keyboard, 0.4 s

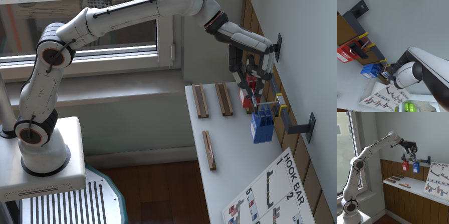R 212 954 988, 11 85 -51, 99 -12 3, 0, tips 22 51 176, 23 75 179, 9 63 89, -14 61 80, -31 60 72. Base. Camera 2085, -1 72 69, 100 1 0

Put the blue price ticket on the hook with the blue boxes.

> a69 s2 q1 j1 z26 thumb 0 -20 1 index -2 24 -1 middle 0 -2 9 ring 0 -2 8 little 1 -3 8
